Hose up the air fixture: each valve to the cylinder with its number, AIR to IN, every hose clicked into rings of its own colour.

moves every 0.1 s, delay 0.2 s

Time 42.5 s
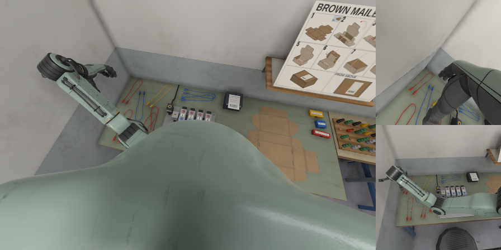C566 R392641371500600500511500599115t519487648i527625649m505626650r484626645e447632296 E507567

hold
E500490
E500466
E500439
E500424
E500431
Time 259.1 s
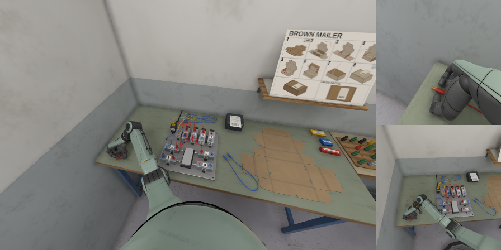C546 R392689363494594466402500520014t522533629i523580630m507552589r487549580e469640306 E507546

hold
hold
Rt500501500
Rt500504500i500497501
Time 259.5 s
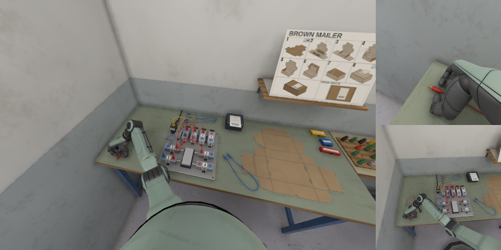C546 R393689364493594467402500520014t522533629i523580630m507552589r487549580e469639307 E507546

Rt500505500i501495501
Ri501495500
Ri501494500
Rt500501500i501494500
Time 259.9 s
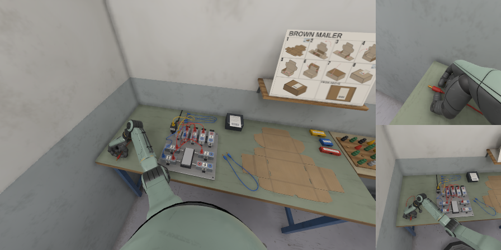C546 R393689364493594467402500520010t522536629i523577631m507552589r487549580e469639307 E507546

Rt499501500i500494500
Rt500502500i500494500
Rt500503500i500494500
Rt500501500i500499499
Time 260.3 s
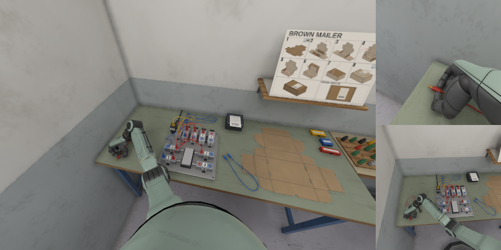C546 R393689364493594467402500520003t522539629i524569631m507552589r487549580e469639307 E507546

Rt500502499i501497498r500500499
Rt500505497i501495496m500500497r500500496
Rt501507497i502492496m501500496
Rt501505498i501494497r500500496
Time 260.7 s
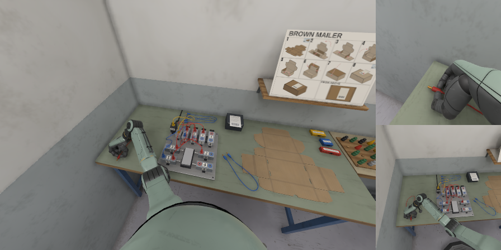C546 R393689364494594467402500520001t522540629i525567631m508552589r487549579e469639307 E507546

Rt501505498m500500496r500500497
Ri500495498m500500496r500500497
Rm500500496r500500497
Rm500500496r500501497
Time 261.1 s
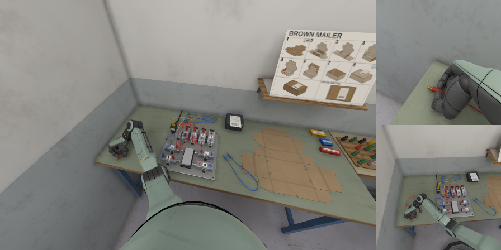C546 R393689364493594467402500520000t522540628i525566630m508552584r487549574e469639307 E507546

Rm500500496r500501497
hold
Rm500501497r499501497
Rt501504498i501496498
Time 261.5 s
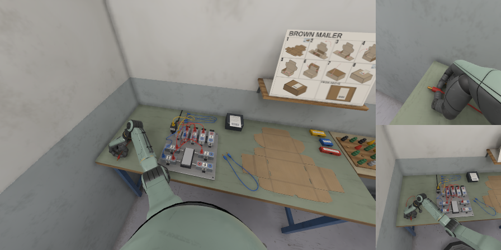C546 R393689364493594467402500520000t522540628i525566631m508552578r487550570e469639307 E507546

Rt501503499m500501499r500502499
Ri501497499m500500501r500501501
hold
hold
